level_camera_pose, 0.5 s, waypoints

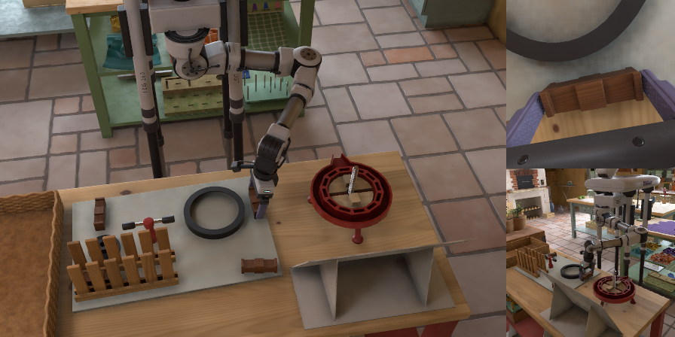R 15 1398 1133, -18 98 -3, -20 0 98, 106. Base. Camera 1439, 0 74 67, 100 0 0
R504850533482598497480500598106 B500500500

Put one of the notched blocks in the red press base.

R505844533482598497480500598089
